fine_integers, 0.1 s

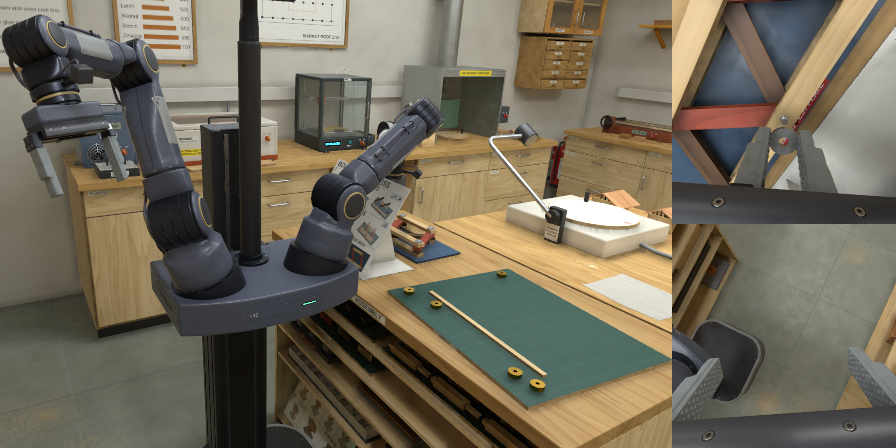R 254 -389 440, 35 20 -91, 50 -86 0, 110. L -235 598 115, 1 0 -100, 43 -90 0, 23. Base. Camera 1159 -488 675, -80 50 -33, 51 86 4
25418,-38926,44047,-28696,-7769,-6116,11000,-23498,59766,11538,30621,7001,94,2320,0,0,0

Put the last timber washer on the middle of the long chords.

25425,-38890,44063,-28693,-7765,-6093,11000,-23248,59785,9554,30683,7010,23,1317,8,1,-1
